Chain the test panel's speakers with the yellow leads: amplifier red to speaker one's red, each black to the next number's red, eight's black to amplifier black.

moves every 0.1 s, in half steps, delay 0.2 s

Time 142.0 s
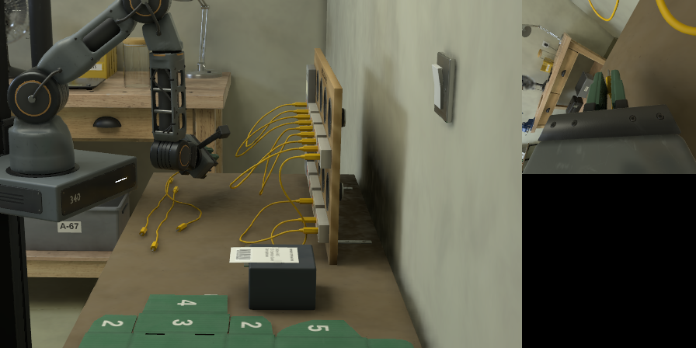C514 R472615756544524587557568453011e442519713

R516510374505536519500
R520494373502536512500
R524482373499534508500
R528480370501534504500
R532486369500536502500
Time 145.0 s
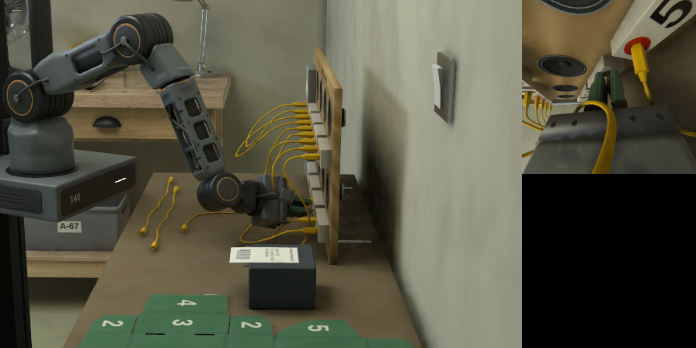C514 R526619677588526540501583445010e442535681

R526498498
R522498499
R516498497
R510498498
R508498499
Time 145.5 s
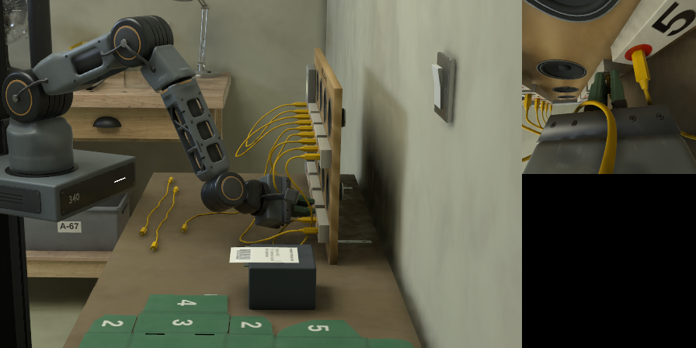C514 R527619677587526541501584445010e443536681

hold
R508498499500504498500
hold
hold
R506498499500502498513
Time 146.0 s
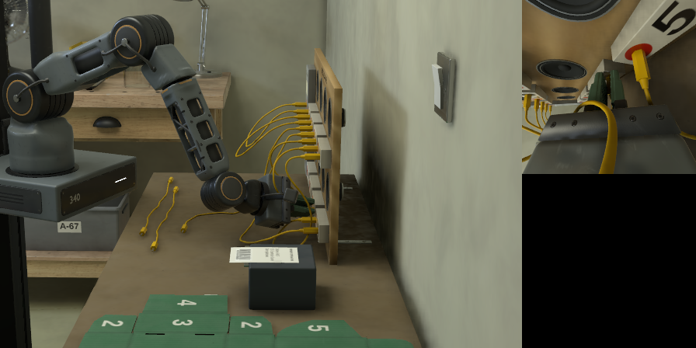C514 R527619677588526540500583445010e443536681

R504498499
hold
hold
hold
R500502500
hold
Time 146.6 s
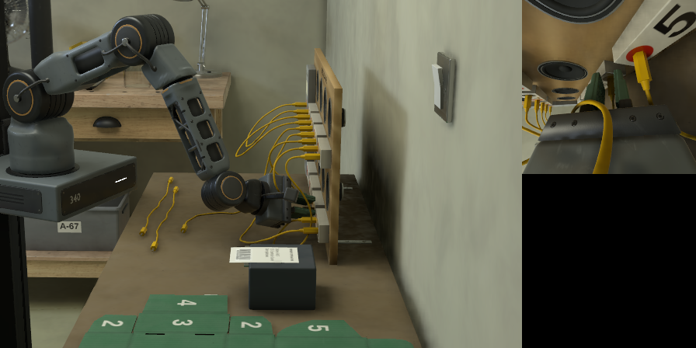C514 R528619677588526540500583445023e443536681

hold
hold
R485496496
R466494491
R441490487
R419488489
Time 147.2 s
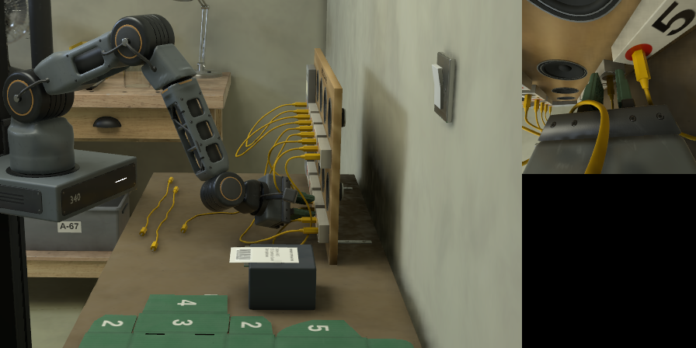C514 R525619677588526539500583445023e441534680

R406490493
R409492498
R429496501
R454498501
R478498501
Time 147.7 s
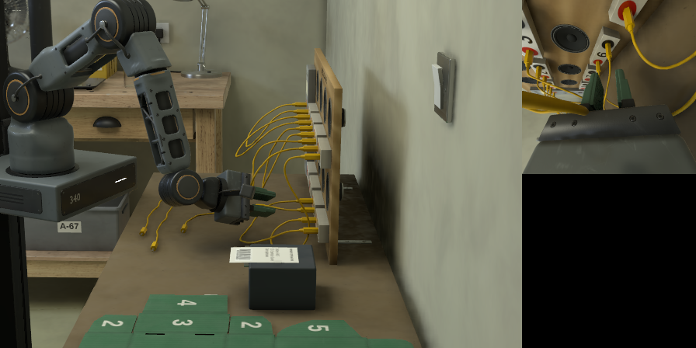C514 R501616675588526539500583445023e432525676

hold
hold
R500500500
R496500501
R482500501
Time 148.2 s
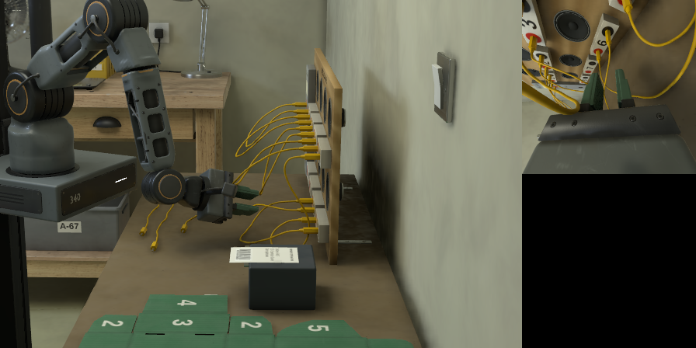C514 R499616675588526539500583445023e431525675

R462500502498496500500
R437502512494488499500
R424504528488476498500
R429506552475454494500
R442510570464434490500
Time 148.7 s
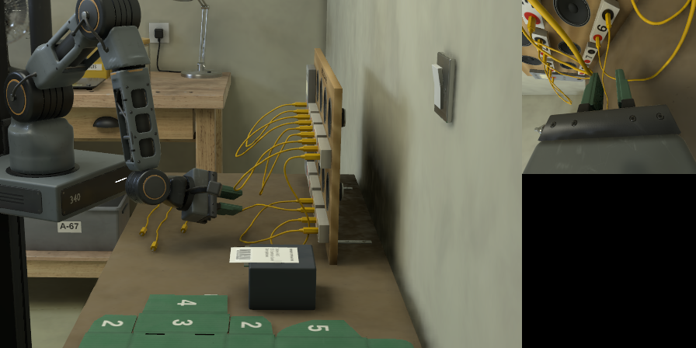C514 R484617679583528549509579439023e426522672

R451512573459424486500
R454512566461420482500
R454512556462420480500
R455512548466418479500
R456508539468416477500
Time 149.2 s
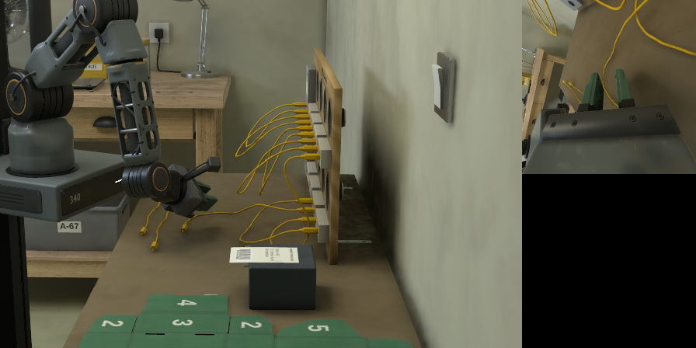C514 R471620696546541579560552439023e427520676

R459506533472416474500
R462502526476416475500
R465498522478416477500
R470494517482414479500
R474494514485412480500
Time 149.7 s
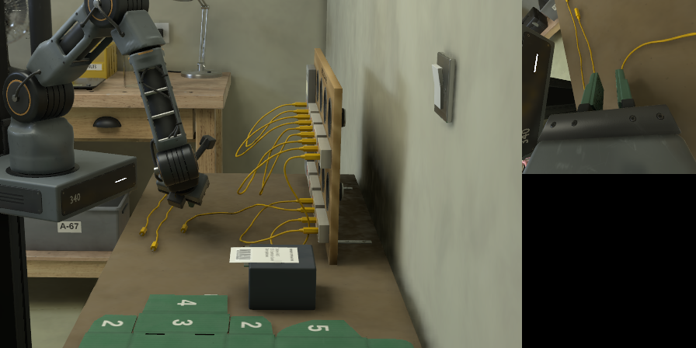C514 R460621704491559580597522494023e431517685

R477496510487412482500
R481496507487412484500
R485496504490412487500
R488496504490412489500
R494498501491410491500
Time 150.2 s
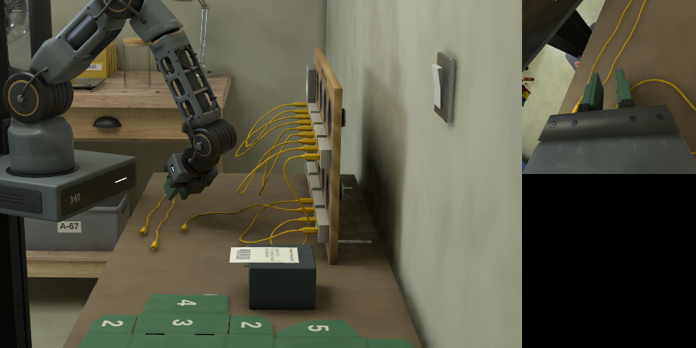C514 R454620707447572544572511569023e435514700

R498500498493410495500
R501500496494410501500
R503500493492412503500
R505498493493412507500
R509496493494410511500
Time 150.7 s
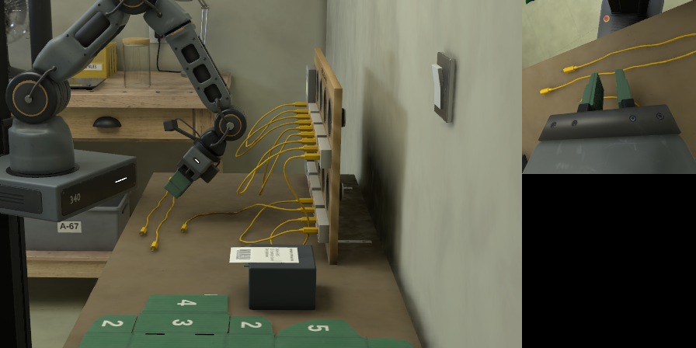C514 R453620706436575485495515599023e436513715

R513496490492412515500
R516494487491414520500
R518492487488414524500
R523494490486416525500
R525498490486422525500
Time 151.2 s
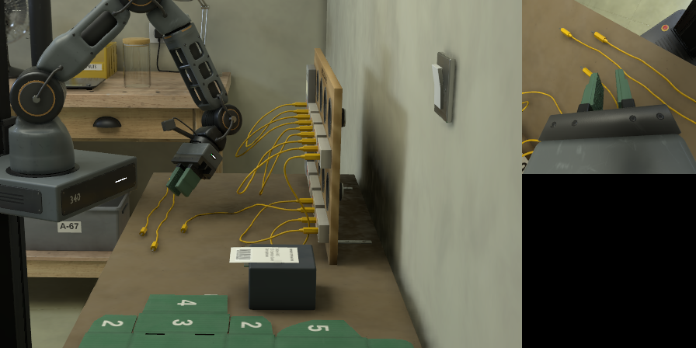C514 R457618703460563433421514560023e436513728

R522502486488432524500
R516508483491454518500
R507512483495474509500
R502510488499488504500
hold
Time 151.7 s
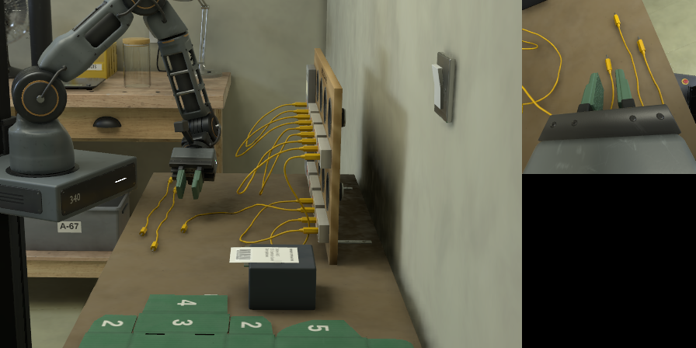C514 R462619700491551414401500510023e437516733

R500500500
hold
R499500496
R497508480500498498500
R496518462500496498500
R496526452500496500500
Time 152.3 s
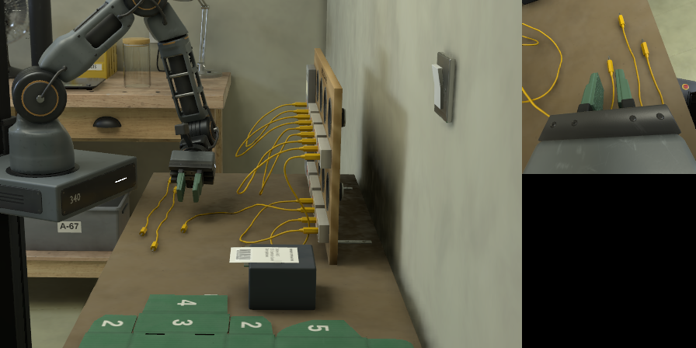C514 R462620697493550414400500508023e437516732

R496532452500496500500
R496534460
R498532474
R500526486
R499518496
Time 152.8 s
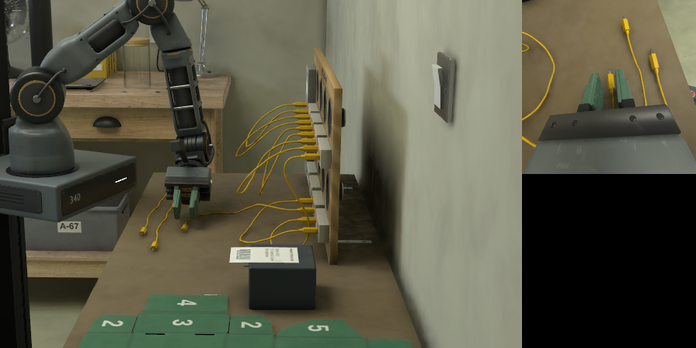C514 R462629686495550414400500506023e443522726

R500508500
hold
hold
R500502500500500500477
hold
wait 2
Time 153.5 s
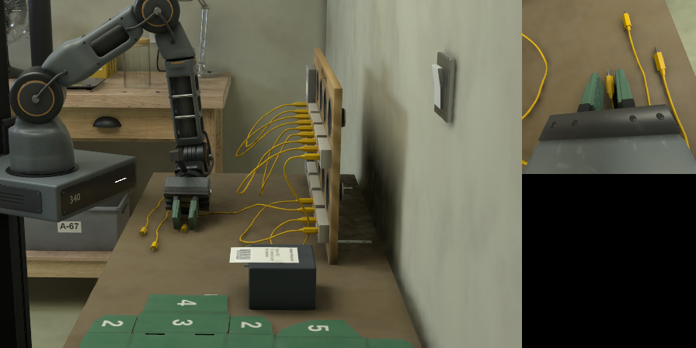C514 R462631685496550413400501505023e445524726

hold
hold
hold
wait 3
R498486500
R500466502500496502500
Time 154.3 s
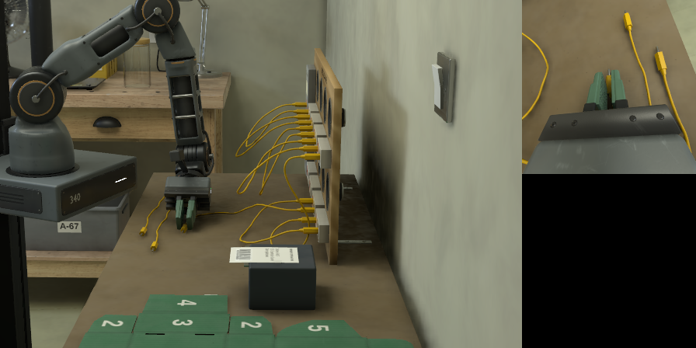C514 R462631685496550413400501505011e445524726

R506450509497484509500
R511446520493470517500
R520454535488454526500
R525468545483442531500
R528480550479438534500
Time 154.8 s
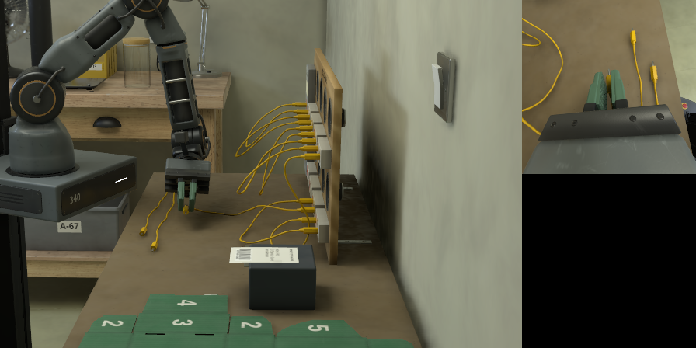C514 R464619690509546412402488483011e437515729

R529484554477436534500
R530486558477436532500
R530486562476436530500
R533490566474438528500
R535496569472438527500
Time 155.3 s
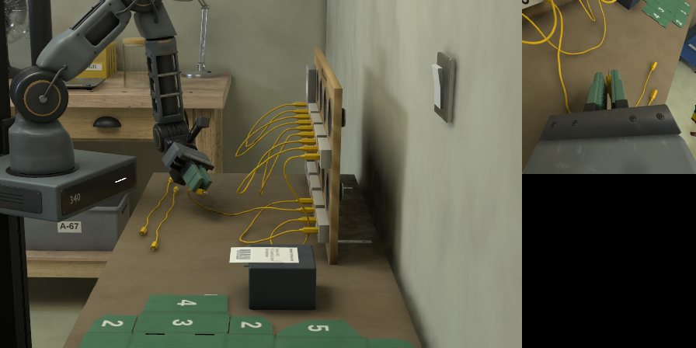C514 R473614708552535422441449437011e433514739

R542506574467438523500
R551516577467440519500
R563524577468446515500
R576526571471452511500
R597520547481468505500
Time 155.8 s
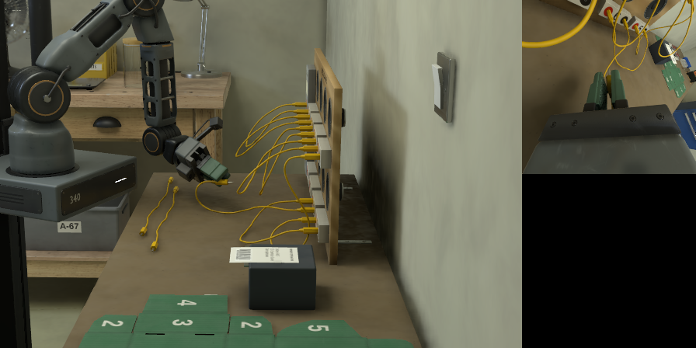C514 R485617727580528447486423438011e434519747

R614510518492486501500
R616504502498496500500
R605500495
R580498495
R554498493
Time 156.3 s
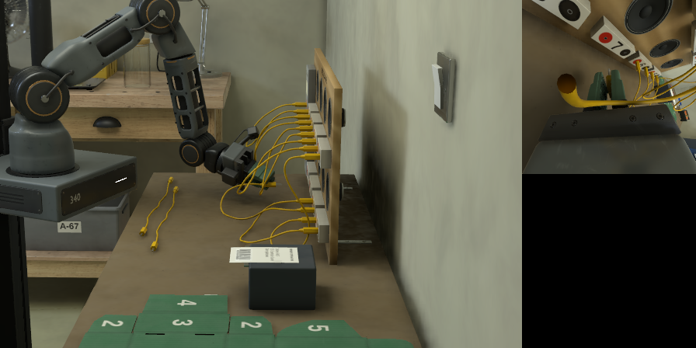C514 R516619733586525456497417445011e443528743

R528498496
hold
hold
hold
hold
R508498497
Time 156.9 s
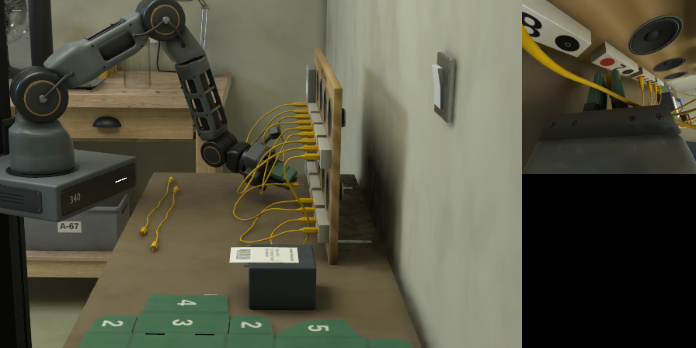C514 R521619733586526456496417444011e445530742

R516498497500498500500
R516500497
R514500500
R514498500
R514498500
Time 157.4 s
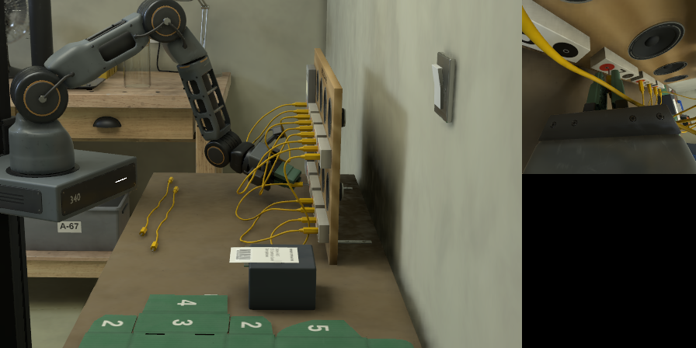C514 R524619732587526457497417445011e445530741

hold
R514498500
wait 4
R512498498
R510500498
R508500499
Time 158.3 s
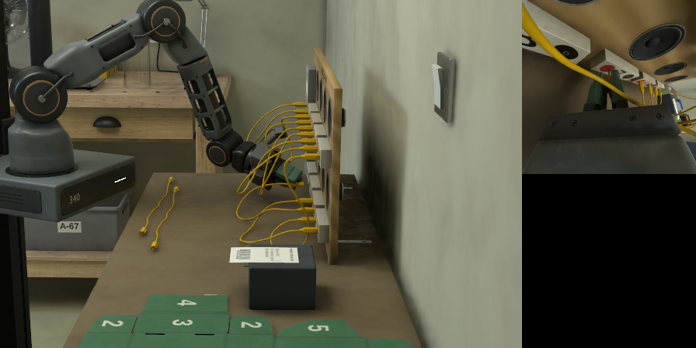C514 R524619732586526456497417445011e445530741

R508500501
R508498501
hold
R507496503
R506496501
R506496499
R508496497
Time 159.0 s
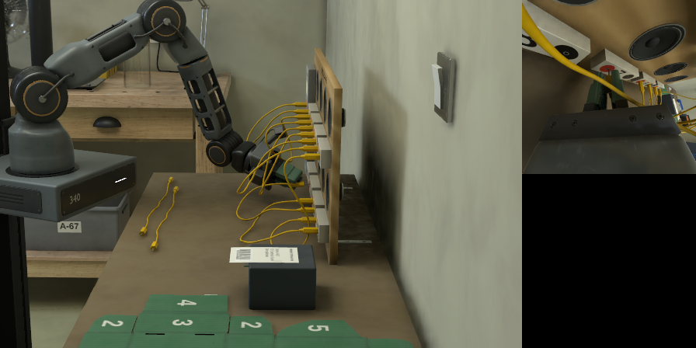C514 R524619732586526456497417445011e445530741

hold
R507498495
R505500495
R508502497
hold
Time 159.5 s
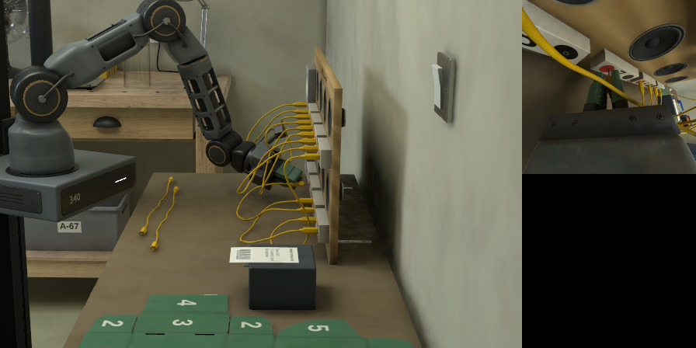C514 R524619732587526457497417445011e445530741

R506502499
R506504499
R507504503
hold
hold
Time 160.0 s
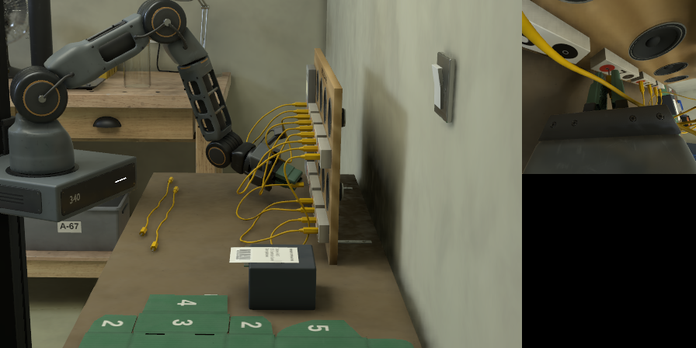C514 R525620732587526457497417444011e446531741

R502498498
R504498499
R506498499502498498500
R506498499502496498500
R506500501
R506498501500496498500
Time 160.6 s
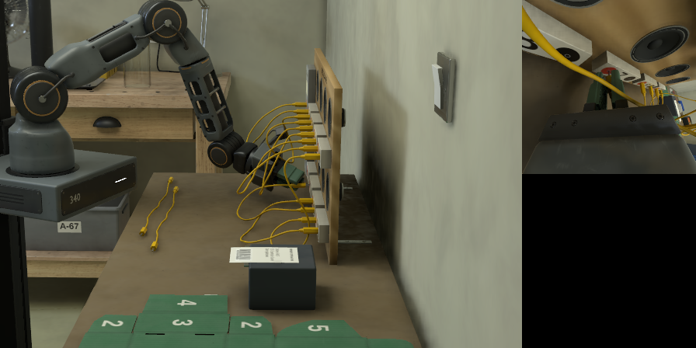C514 R525620732587526458497417444011e446531740

R506498501
R504498501502496500500
R506498501502496498500
R507500503500496498500
R509498503500496498500
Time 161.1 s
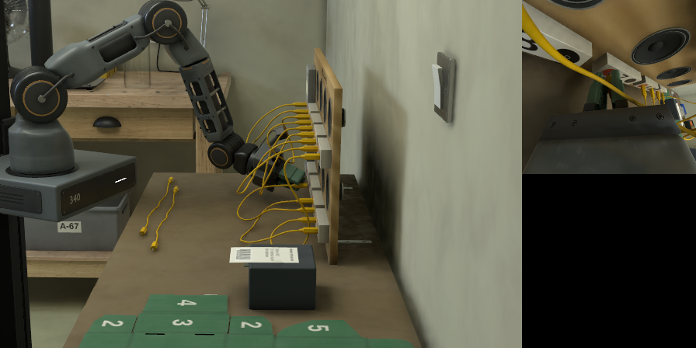C514 R526620732588526461499418443011e446531740

hold
R511498502
hold
R509498503
hold
R502500500500500500500
hold
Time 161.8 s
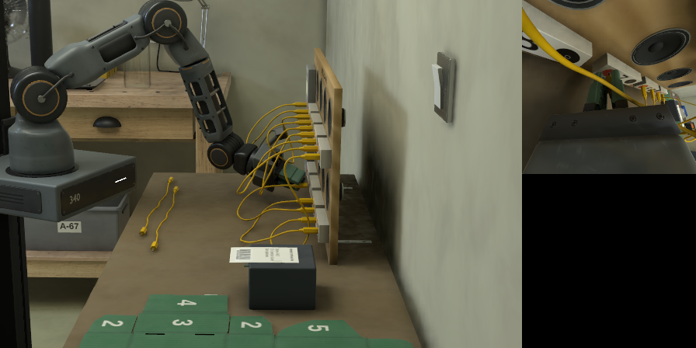C514 R526619732589525461499418443011e446531740

hold
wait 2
R510500500
R520500501
R526500500
R526500500
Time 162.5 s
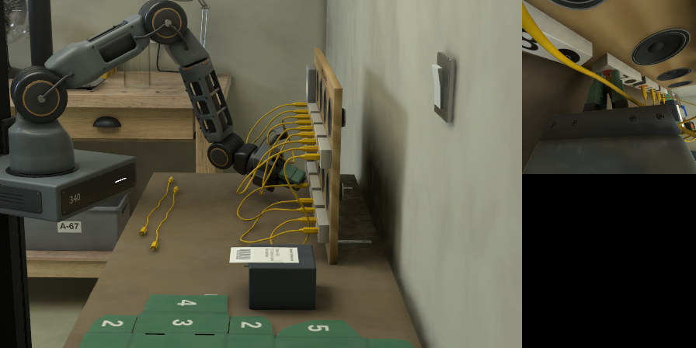C514 R527619732588526460499417444011e447531740

R518500499
R504500499
hold
hold
R502502498500498500512
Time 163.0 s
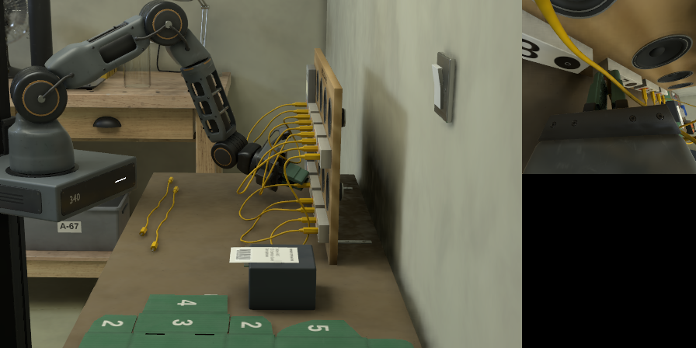C514 R528619733588526461499418443011e447532739

hold
hold
hold
hold
hold
hold
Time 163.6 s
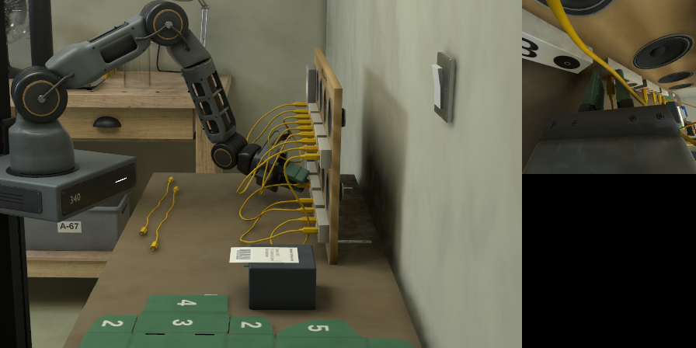C514 R528620732589526461499418443023e447532739

hold
R485496504
R467492509
R441490513
R419490515
R407490511
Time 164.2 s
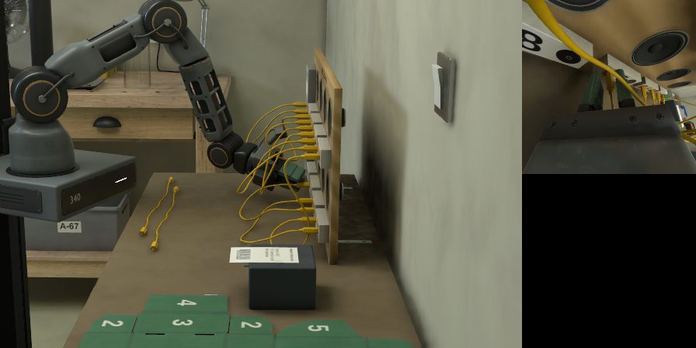C514 R523619734589526462499418443023e444528741

R408492505
R427496501
R454498501
R478498500
hold
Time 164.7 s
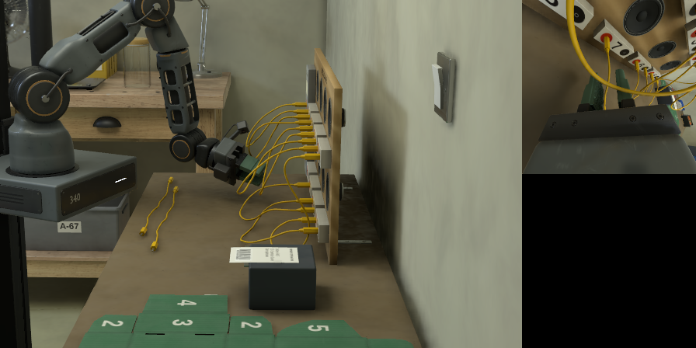C514 R501617736589526462499418443023e437522746

hold
hold
R482500501
R459502498500502500500
R436500490502506500500
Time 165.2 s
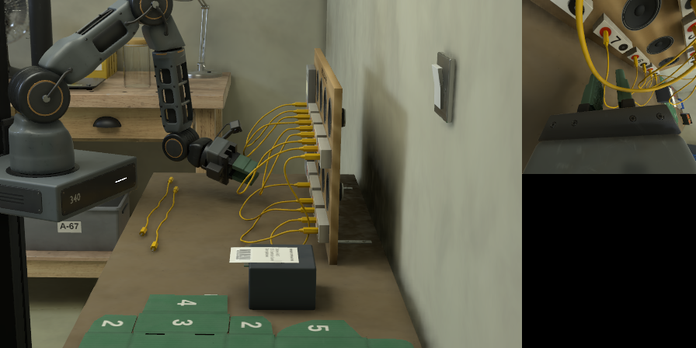C514 R498617736589526462499418443023e437521746

R421500476508514499500
R432496444517532493500
R452496413525548490500
R465498392530560485500
R466496388533568481500
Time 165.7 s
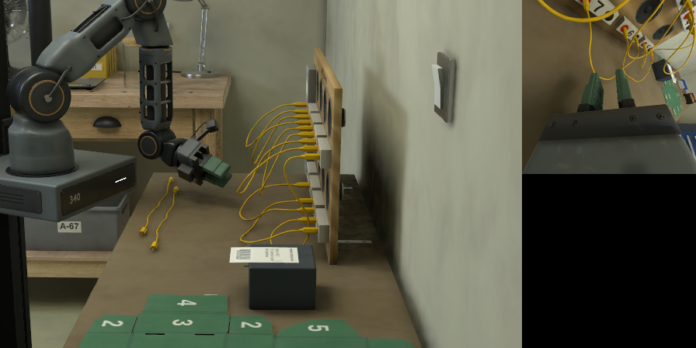C514 R481616724580528446483425436023e433518747

R460494391534572474500
R455494398534572470500
R448496405531574469500
R443498412529576465500
R439500421526576461500
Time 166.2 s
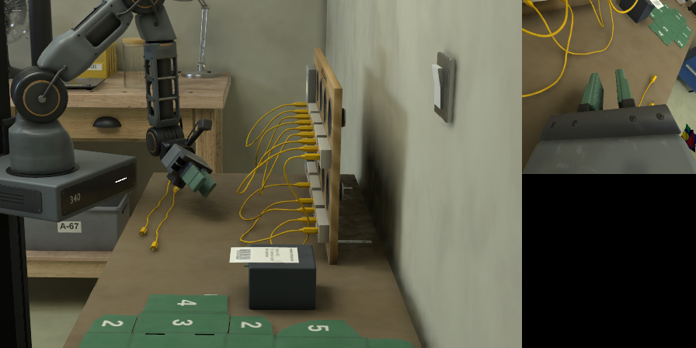C514 R469615695541536416427457446023e435514733

R436502427524576462500
R437506435520572462500
R446514442515562467500
R462518453509540478500
R480520465504520489500
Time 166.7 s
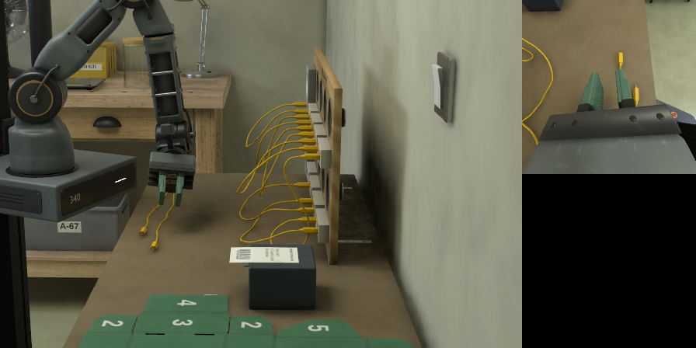C514 R453617676497548412400495501023e434511719

R491512481501508496500
hold
R500500500
hold
R499502496
R499508478500496500500
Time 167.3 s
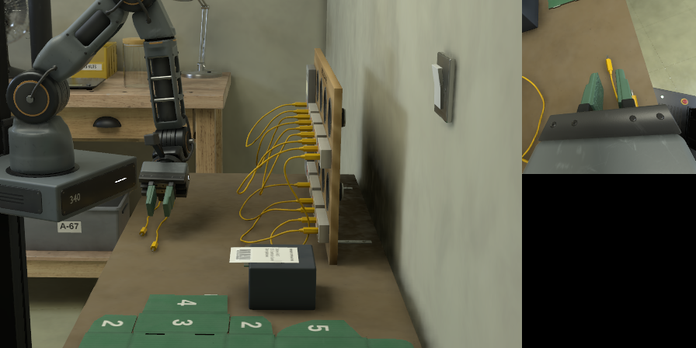C514 R450620671492550414400500510023e435512715

R497518458500490500500
R496526448500488500500
R496532450500490500500
R498534460
R499534470
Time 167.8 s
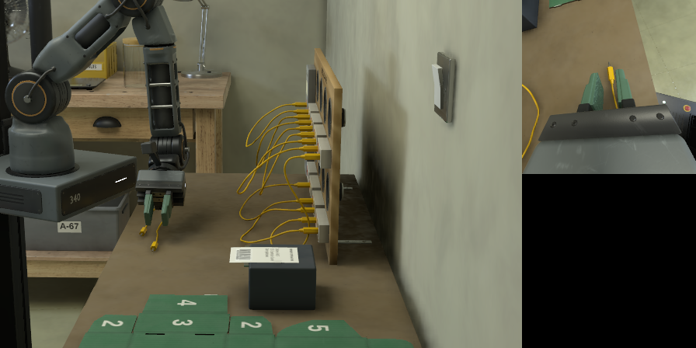C514 R449625660498550413400500502023e439516706

R499528484
R499518496
R500508500
R500504500500500500477
hold
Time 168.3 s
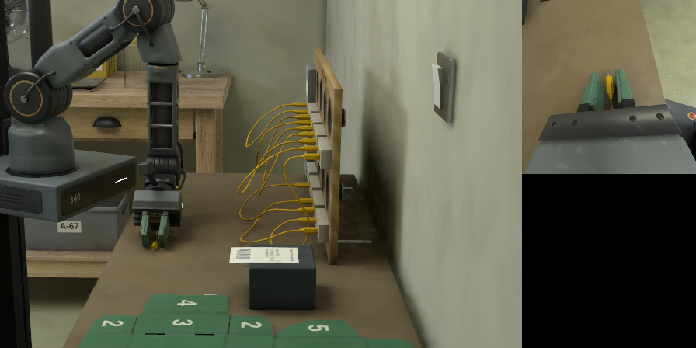C514 R449631656499549413400500502023e443522702

R500504500502500502500
hold
hold
hold
hold
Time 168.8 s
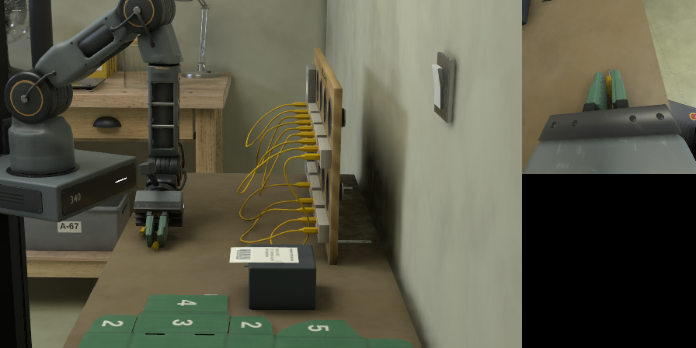C514 R450631656499549413400501501011e442522702

hold
R498486500
R502464500500498500500
R523434502497494494500
R544414507494488487500
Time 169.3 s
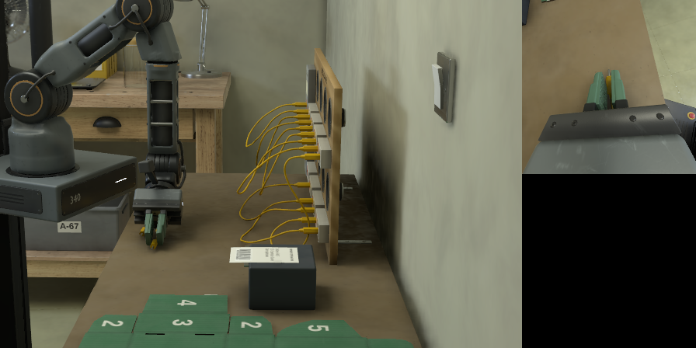C514 R450627656499550413400500501011e440519702

R565402514491482481500
R578396520486478476500
R583396523486476474500
R585396527487474472500
R584398531487474472500
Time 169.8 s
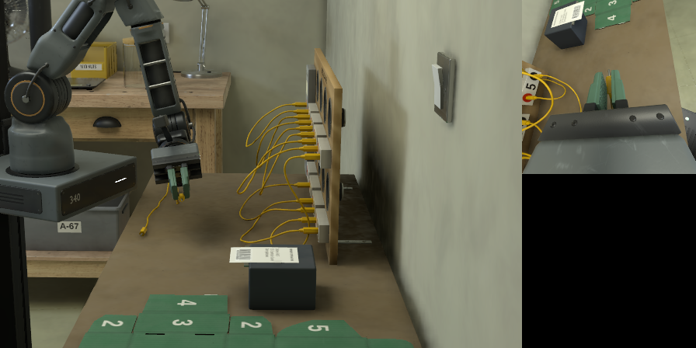C514 R467601661523539411403518483011e423503710

R583400535487474472500
R576410543490472475500
R563426551491472481500
R538466559494472491500
R510512565499474504500
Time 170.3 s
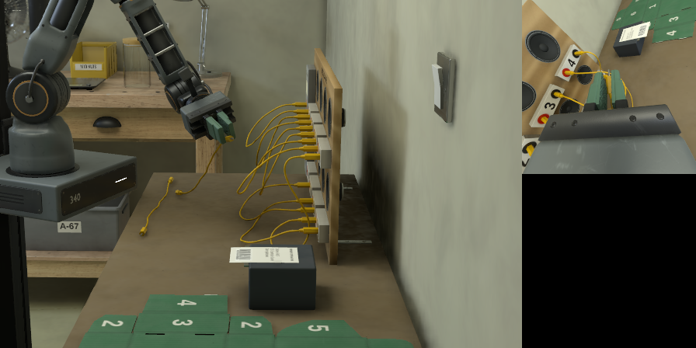C514 R489574674554521419419537455011e411496716

R485558569503476516500
R467590570504478526500
R459602571503478532500
R457602574503478532500
R467594584503472530500
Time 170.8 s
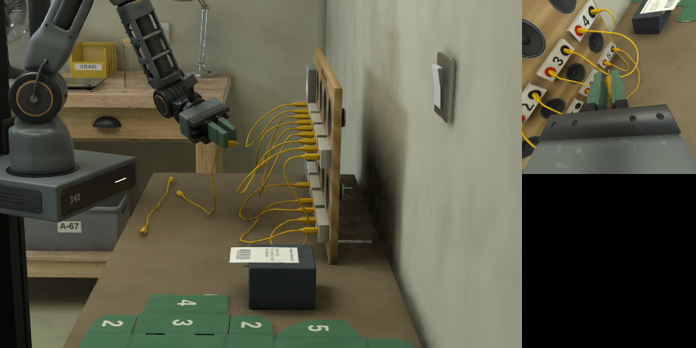C514 R483594693566535433425522438011e415498721

R481584598502464526500
R499568609503458520500
R513552617504454514500
R524540624503452508500
R529532629503452504500
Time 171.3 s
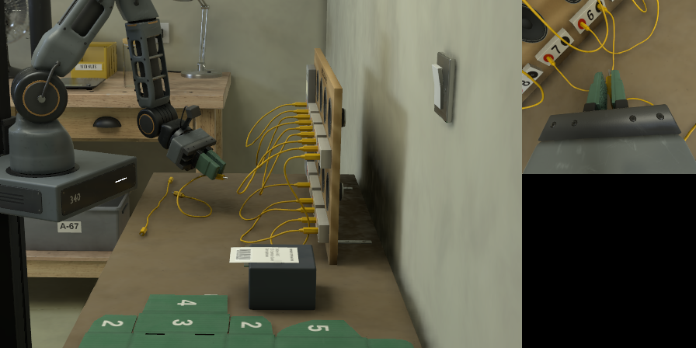C514 R481612719576548456446511417011e425506734

R531522631502452500500
R533514630504452497500
R542510623504456497500
R554508609504464497500
R576504573502476498500
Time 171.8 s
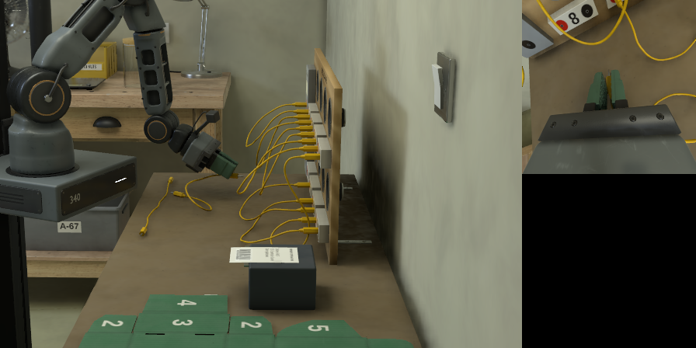C514 R489618754587549493486512402011e427512746

R598500533502488498500
R610496507
R609496497
R586494494500498498500
R560494495
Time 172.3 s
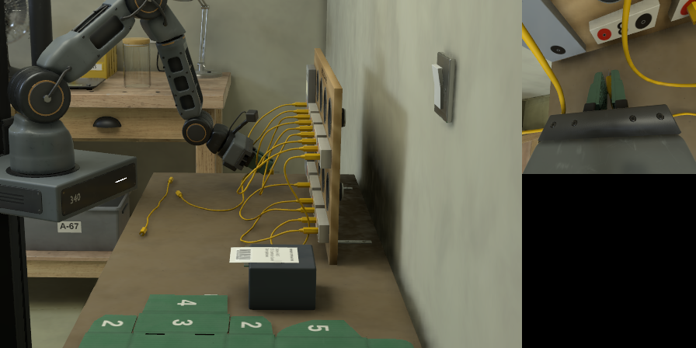C514 R516619764588548504497513401011e436520745

R532494497
hold
hold
hold
R502500498
hold
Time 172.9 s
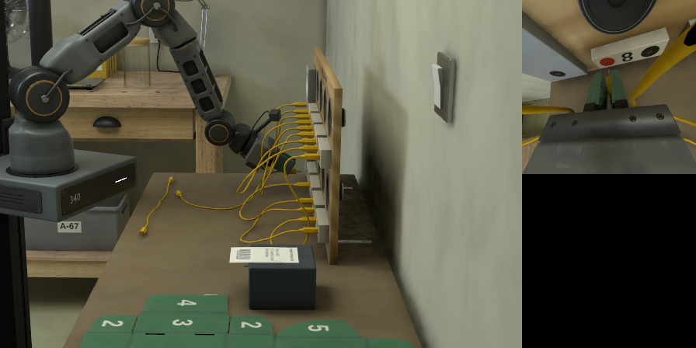C514 R522619764588547504498512401011e439522744

R508498499
R514494500
R516496499
R514498500
R514500500
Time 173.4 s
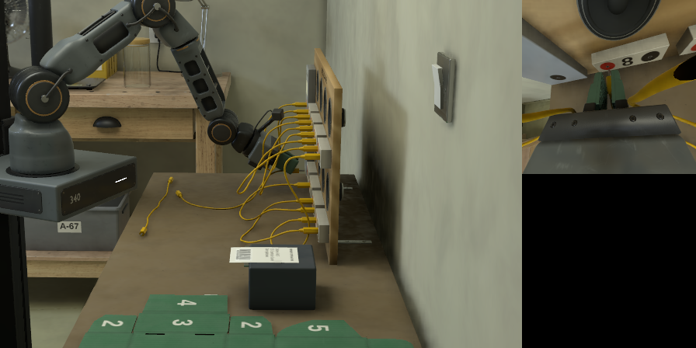C514 R525618764588547504498512401011e439523743

R512500498
R510498496
hold
R504498497
hold
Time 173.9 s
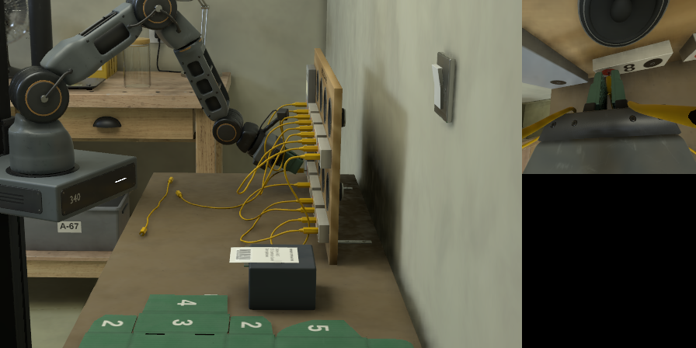C514 R526618764588548505498512401011e440523743

R506498497
R512498498
R520498497
R524498496
R524498496
R512498498
